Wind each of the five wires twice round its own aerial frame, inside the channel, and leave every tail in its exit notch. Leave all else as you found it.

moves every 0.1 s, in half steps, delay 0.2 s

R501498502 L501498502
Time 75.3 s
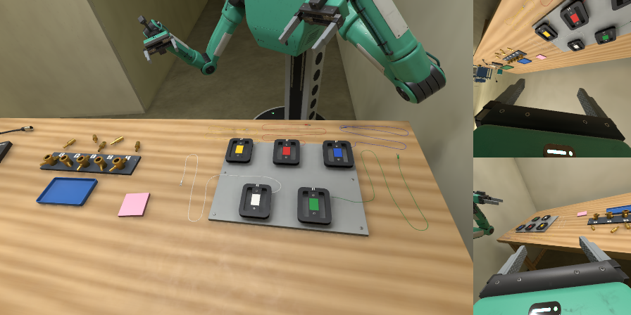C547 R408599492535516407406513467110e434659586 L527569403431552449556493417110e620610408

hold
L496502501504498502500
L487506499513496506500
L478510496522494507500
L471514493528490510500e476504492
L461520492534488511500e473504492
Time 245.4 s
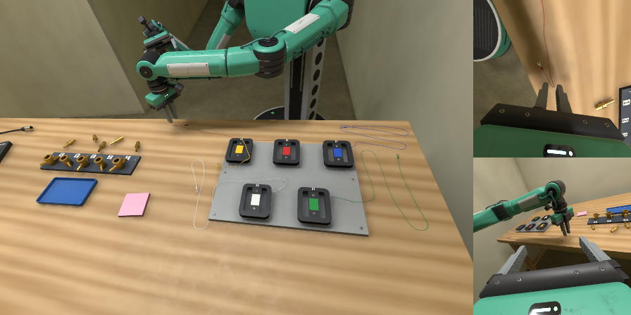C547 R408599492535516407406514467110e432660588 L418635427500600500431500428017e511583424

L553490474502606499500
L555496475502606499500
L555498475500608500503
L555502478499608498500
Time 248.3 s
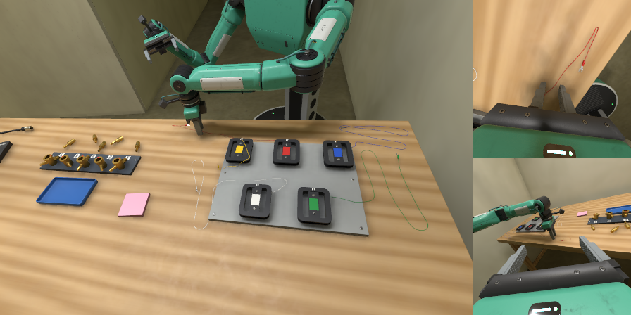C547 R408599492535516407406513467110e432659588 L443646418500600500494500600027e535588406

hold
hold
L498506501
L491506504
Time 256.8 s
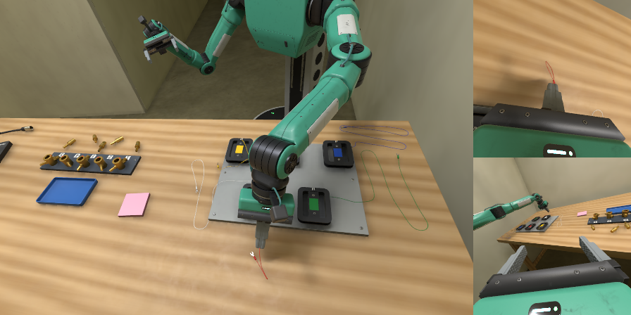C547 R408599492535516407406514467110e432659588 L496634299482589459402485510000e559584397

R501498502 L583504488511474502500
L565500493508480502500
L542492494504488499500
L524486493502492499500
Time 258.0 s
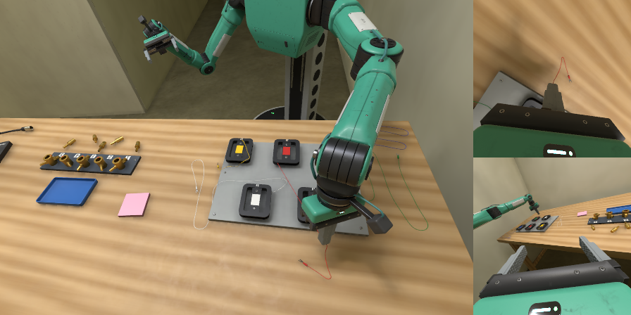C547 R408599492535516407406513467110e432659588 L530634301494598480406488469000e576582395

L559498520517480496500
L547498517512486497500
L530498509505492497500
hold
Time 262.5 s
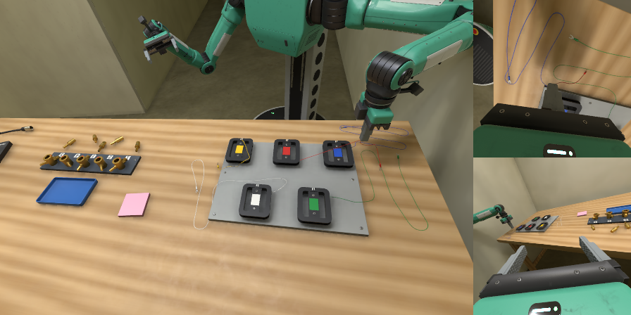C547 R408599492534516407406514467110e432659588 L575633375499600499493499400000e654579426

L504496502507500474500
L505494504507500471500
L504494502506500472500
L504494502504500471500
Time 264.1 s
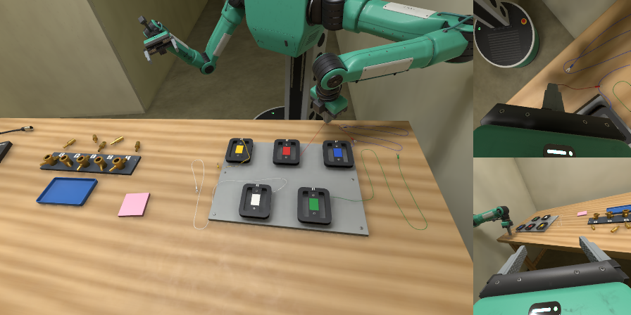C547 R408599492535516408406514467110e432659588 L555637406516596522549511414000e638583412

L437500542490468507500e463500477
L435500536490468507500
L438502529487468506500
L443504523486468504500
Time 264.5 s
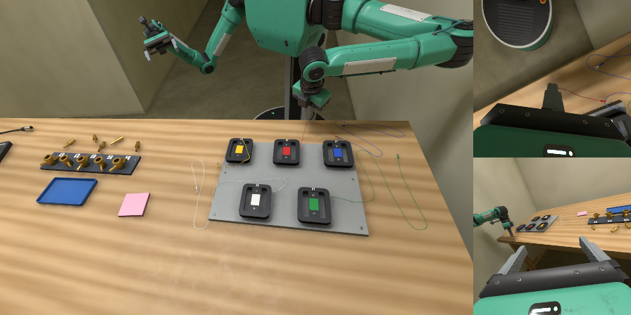C547 R408599492535516407406513467110e432659588 L541637413506598516569508428000e632584408

L449502517488468503500
L451500513489468502500
L451500509489468502500
L450500504491466501500
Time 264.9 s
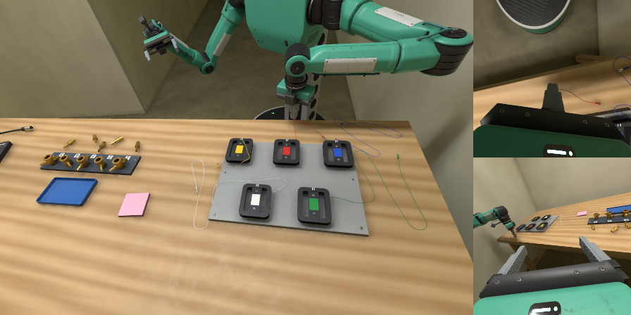C547 R408599492534516407406513467110e432659588 L529638416500600506585503447000e622585403

L448498498494466499500
L448498494499466498500
L450498490500464500500
L451498485501464502500e452498489
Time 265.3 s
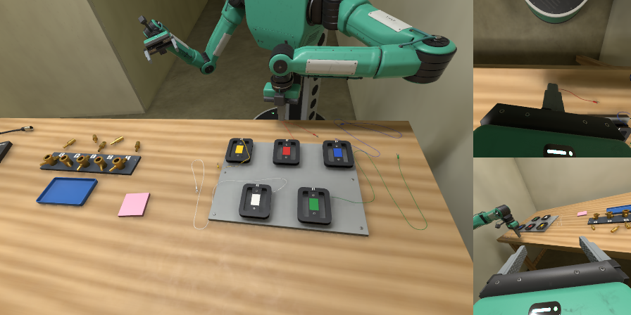C547 R408599492534516407406513467110e432659588 L518639415501600500595499470000e610587399

L453498481501466502500
L456496477499464503500
L459496472499464503500
L463498470501466502500
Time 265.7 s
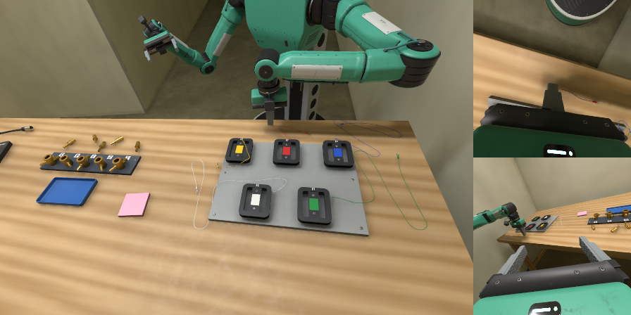C547 R408599492534516407406513467110e432659588 L508639410501600500600499497000e600587397

L468498471501468502500
L476500475498474501500
L484500484498484501500
hold
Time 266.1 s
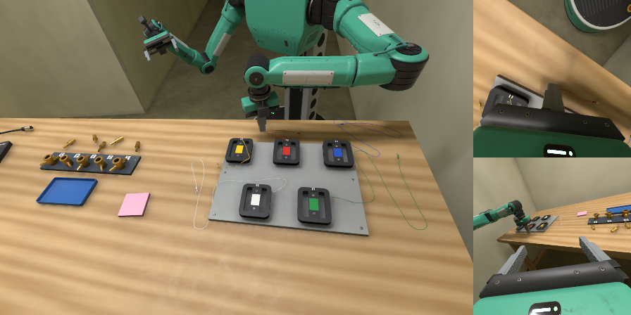C547 R408599492534516407406513467110e432659588 L501639403501600500598499522000e593588396

L497496502501498502500
hold
hold
hold
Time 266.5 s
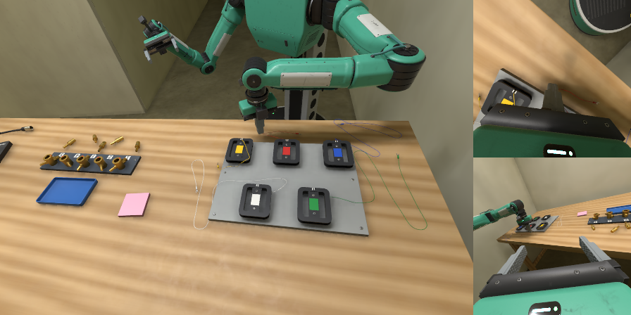C547 R408599492535516407406513467110e432659588 L499639401501600500596499527000e591588395

hold
L496498505
L493498507
L501498502500500500500
L501496502
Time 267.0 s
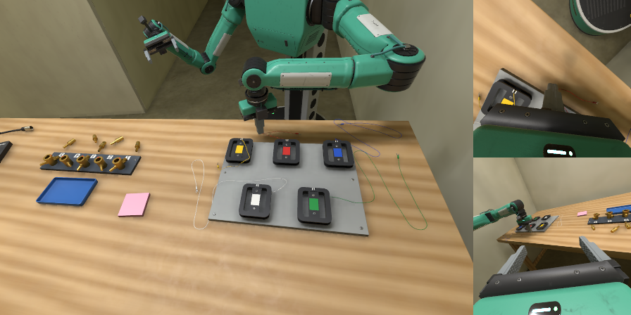C547 R408599492535516407406513467110e432659588 L499639401501600500596499527000e591588395

hold
hold
L499498503
hold
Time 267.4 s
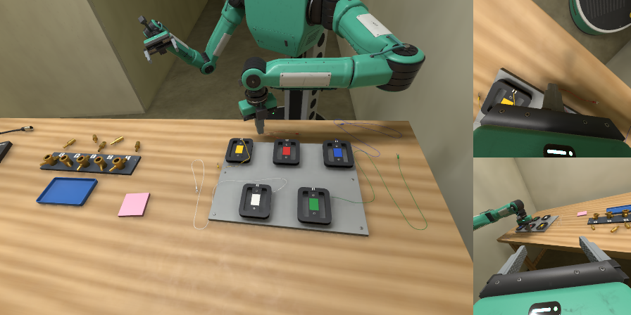C547 R408599492534516407406514467110e432659588 L499639401502600500596498527000e591588395

hold
L488494496501492504500
L477490491501484509500
L482482495506488516500
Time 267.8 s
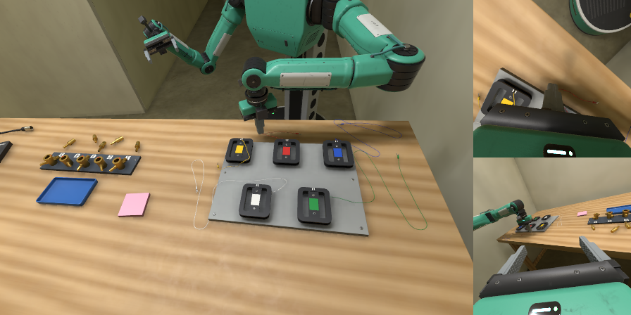C547 R408599492535516407406513467110e432659588 L499639401501600500596499528000e591588395

L489476502511496524500
L493472507516500530500
L493470507516502535500
L494468506516502535500
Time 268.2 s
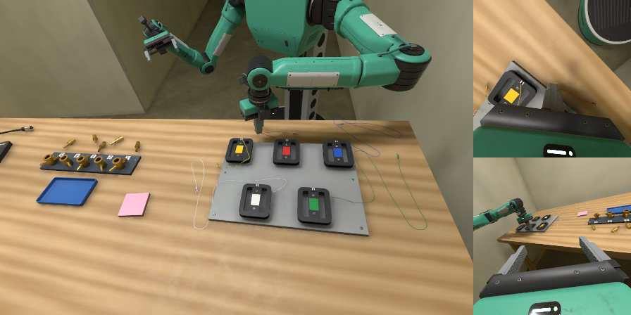C547 R408599492535516407406513467110e432659588 L498636398489599505593508536000e594588396

L499466506516500535500
R499500503 L501466504516500535500
L499466503513498534500
L492476496509486525500
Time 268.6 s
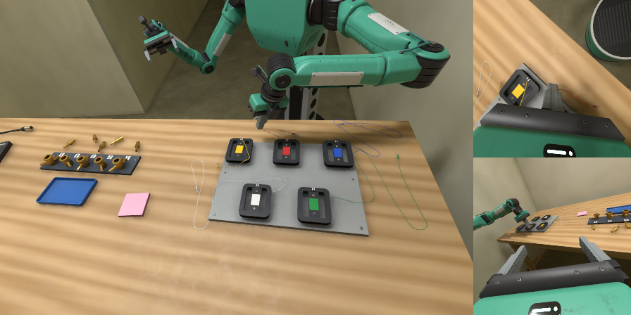C547 R408599492534516407406513467110e432659588 L499630398467593515589526538000e607589398

L484486487503474512500
L481492482502468506500
L482492481501466504500
L484490479501466504500
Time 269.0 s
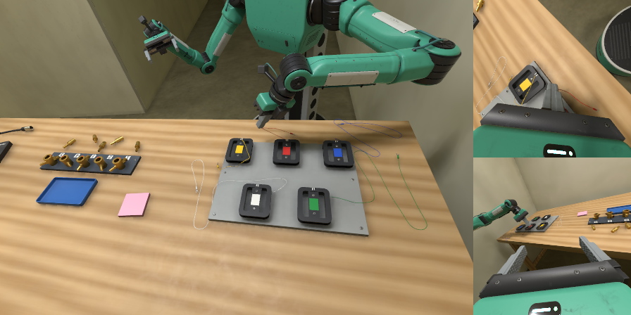C547 R409599492535516407406513467110e432659589 L498627395454588513579534551000e615589401

L486490478501466504500
L489492476499466506500
L491492475498464504500
L493490476498464504500e499492498
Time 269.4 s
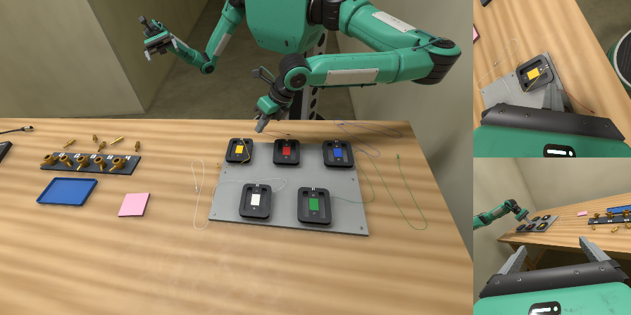C547 R409599492535516407406513467110e432659588 L497627389452588501563534570000e615589401

L495490474498466504500
L497490473499466503500
L498490472499466503500
L500490471498466504500
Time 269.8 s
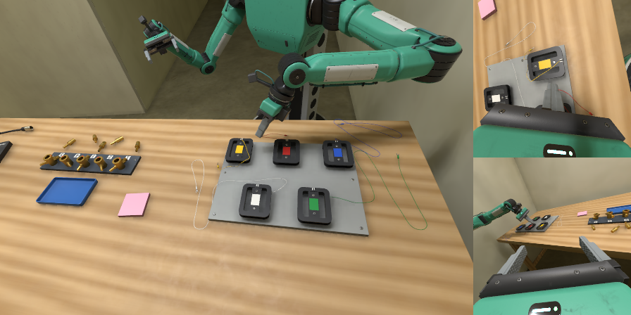C547 R409599492534516407406513467110e432659588 L498627383454588488543534584000e615588401

L503490472496466505500
L504490471495466503500
L508490468494470502500
L517496464491478489500
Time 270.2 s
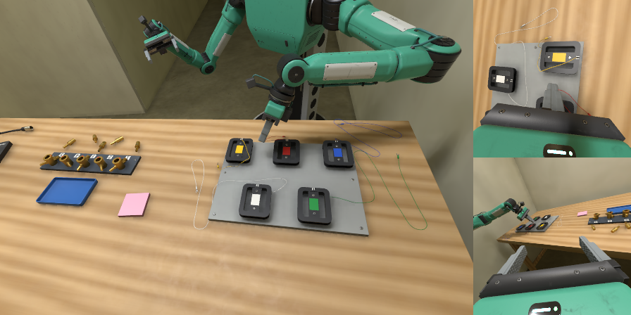C547 R409599492535516407406513467110e432659588 L500627377459588476520534592000e614588400

L525500459487486480500
L533506459489488473500
R499498503 L538508463496488472500
L529512471507488478500
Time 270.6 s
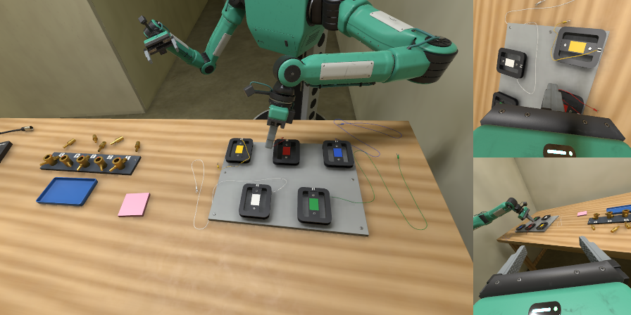C547 R408599492534516407406513467110e432659588 L505628370474590466510538592000e611588400

L516516477518486488500e474498493
L517520482522484490500e477496494
L523518484521484491500
L527512487516486492500
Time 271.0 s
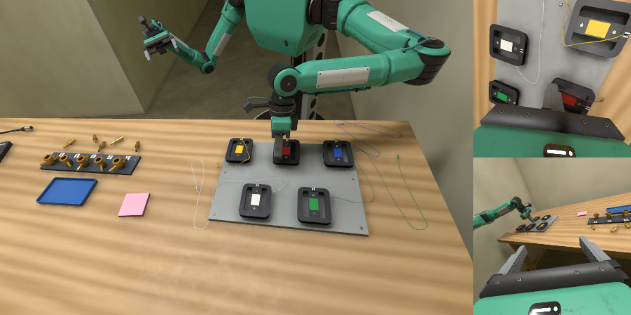C547 R408599492535516407406513467110e432659589 L511632365491596474506526596000e607587398

L531508489510488493500
L528504491504494495500
L524500493501498497500
hold
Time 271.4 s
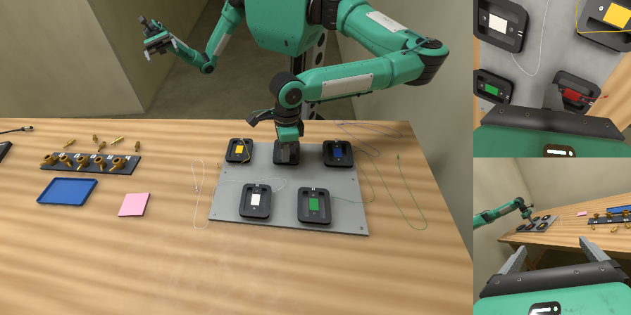C547 R408599492535516407406513467110e432659589 L516635363498599485498515599000e605587398

hold
hold
hold
hold
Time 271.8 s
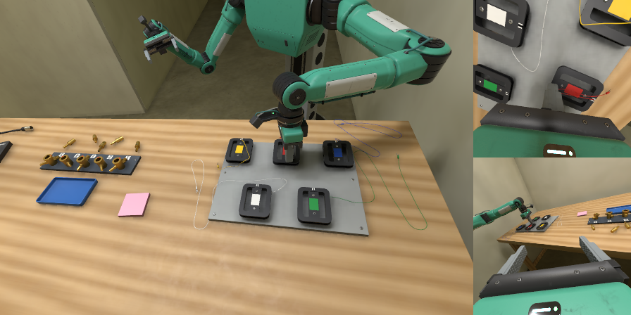C547 R408599492535516407406513467110e432659589 L518635363499599486498514599000e607587398

L503498491
L504498488
L504498488
hold
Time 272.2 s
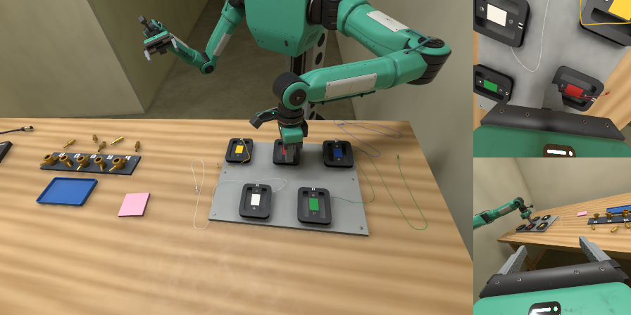C547 R408599492535516407406513467110e432659589 L518635362499599486497514599000e607587398

hold
hold
hold
hold
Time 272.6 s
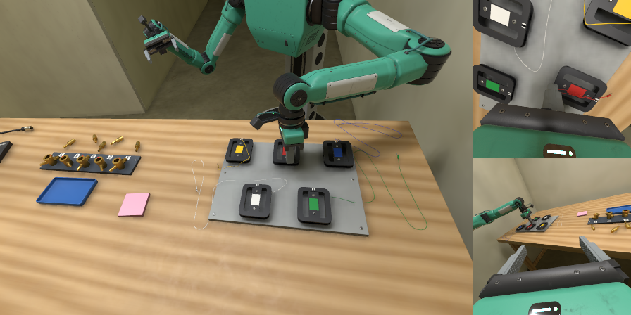C547 R408599492535516407406513467110e432659589 L519635361499599486498514599000e607587398

hold
hold
hold
hold
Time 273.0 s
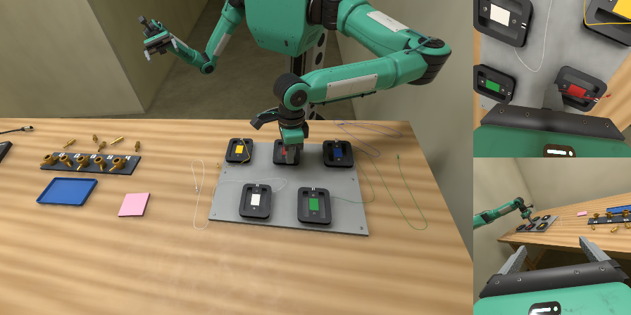C547 R408599492535516407406513467110e432659589 L519635361499599486498514599000e607587398

hold
hold
hold
hold
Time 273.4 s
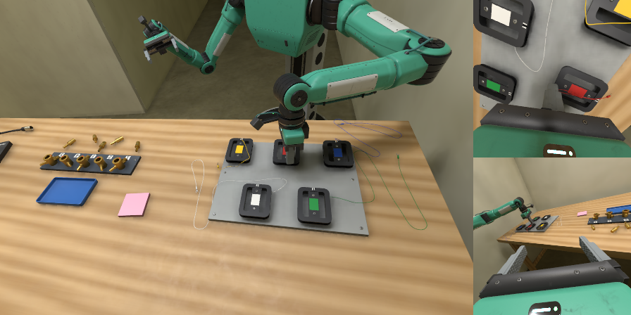C547 R408599492535516407406513467110e432659589 L519635361499599485498515599000e607587398

hold
hold
hold
hold
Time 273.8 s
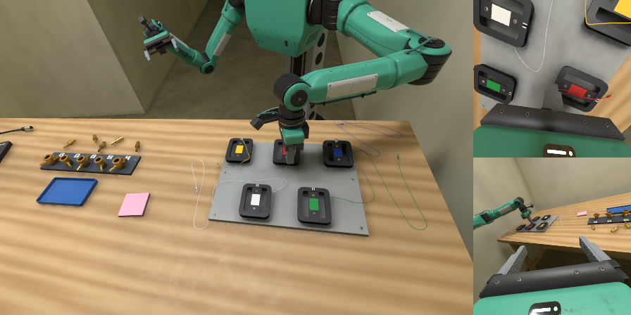C547 R408599492535516407406513467110e432659589 L519635361499599485498515599000e607587398

L501498502
L501498502500500500510
hold
hold
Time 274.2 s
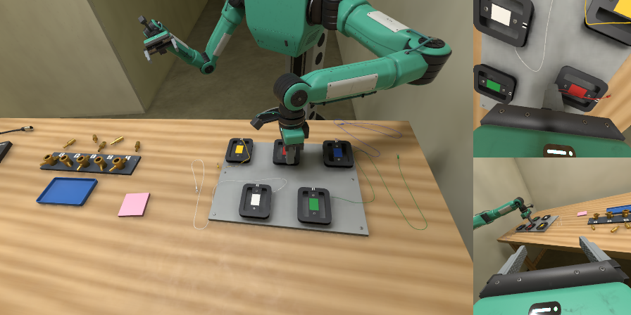C547 R408599492535516407406513467110e432659589 L519635361499599485498515599000e607587398

hold
L501496504
L500492507
L499486510
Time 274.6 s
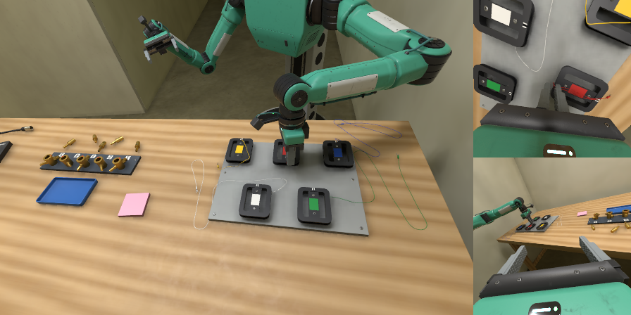C547 R408599492535516407406513467110e432659589 L519635361499599485498515599010e607587398

L501484512500498500503
L501480512500498500506
L503456515
L502434518
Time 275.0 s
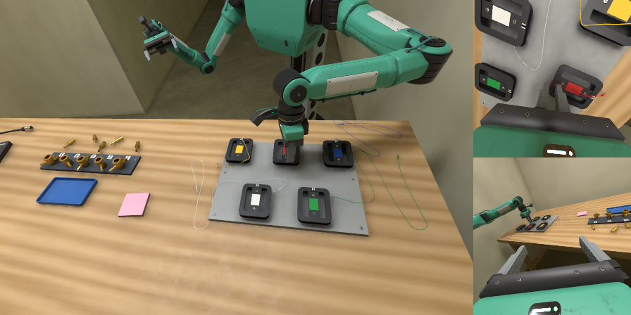C547 R408599492535516407406513467110e432659589 L519633363499599485497515599016e607587398

R501498502 L500450514
hold
hold
hold
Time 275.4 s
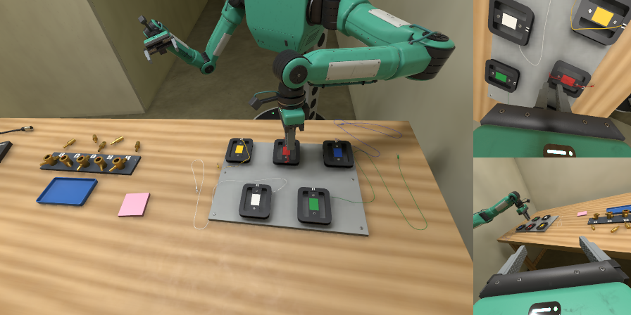C547 R408599492535516407406513467110e432659589 L519623366499599485497515599016e607584398

hold
hold
L499498503
L498498504
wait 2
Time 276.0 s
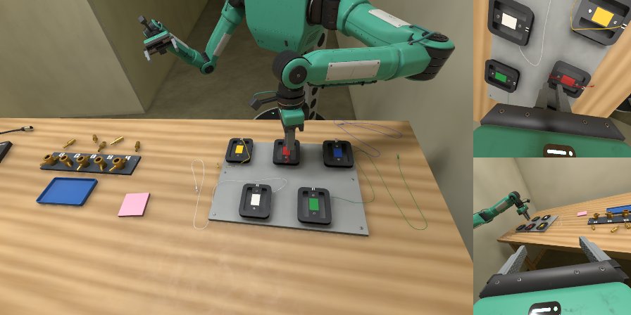C547 R408599492535516407406513467110e432659588 L518623366499599486497514599016e607584398

hold
L493502497496544498500
L483508489494588494500
L470516484491602497500
L455518482487602499500e486504497
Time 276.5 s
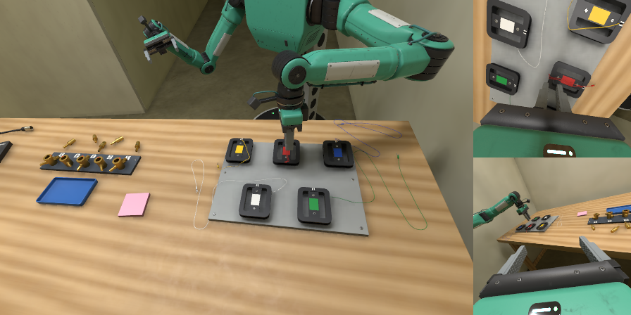C547 R408599492535516407406513467110e432659588 L518624365498599485511515598016e607584398

L443508480484602498500e468498492
L434498477484602494500e452496489
L427492477482602488500
L421490478483600485500
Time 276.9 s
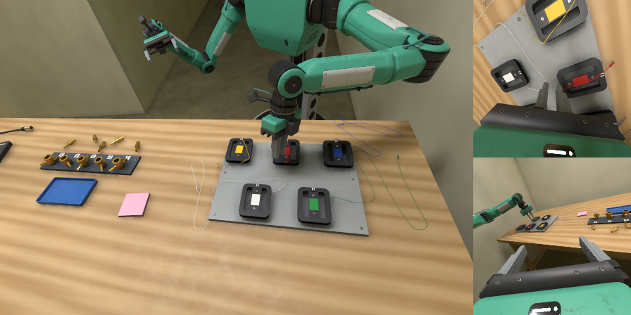C547 R408599492534516407406513467110e433659589 L508627361487597482576521561016e603585397

L422494480483600482500
L423498482482600481500
L428502486481600482500
L435502488481600482500
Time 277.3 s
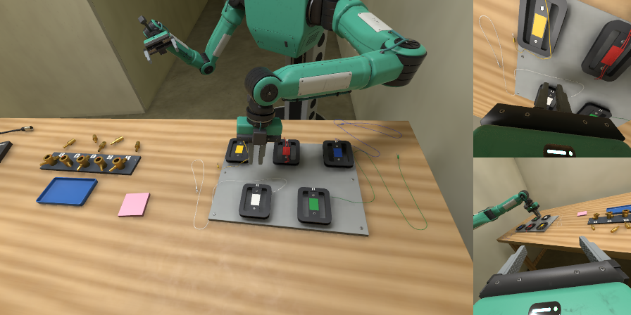C547 R408599492535516407406513467110e432659588 L491626355484597482598514488016e587584395

L446504491482600481500
L455508494483598482500
L470510498486582486500
L485506503488562489500
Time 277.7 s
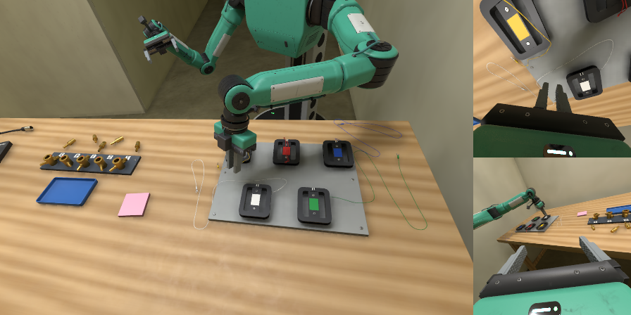C547 R408599492534516407406513467110e432659588 L477627352485597481562495422016e572583395

L495502503493542493500
L499502503495526496500
L501502502497512499500
L502500503499504498500
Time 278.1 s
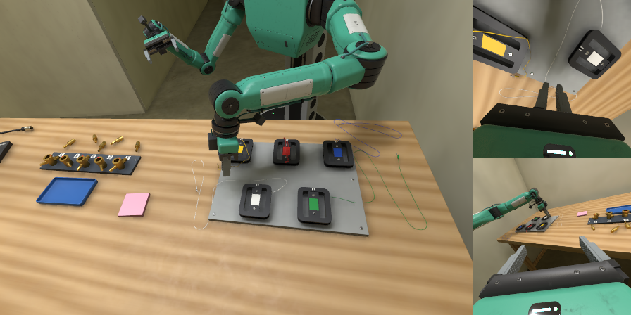C547 R408599492535516407406513467110e432659588 L472629352484597481517484403016e567583396

hold
hold
hold
hold
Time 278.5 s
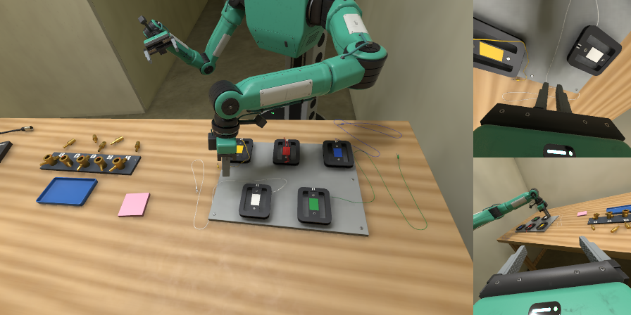C547 R408599492535516407406513467110e432659588 L472630352484597481510482402016e567583396

hold
L503498501
hold
L503498501
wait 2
L493508504510500493497
L484520508522498486500
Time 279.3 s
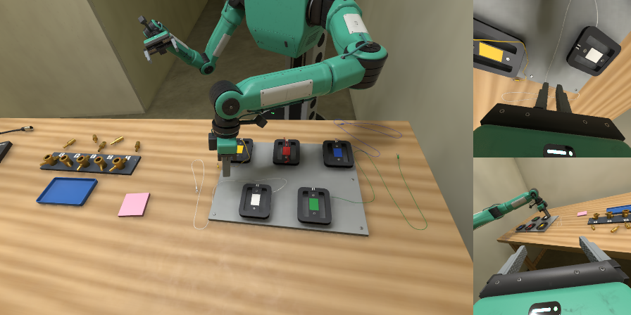C547 R408599492535516407406513467110e432659588 L472630352484597481511482402016e568583396

L478528510524496482500
L482530509522496483500
L491528508514498488500
L497526507
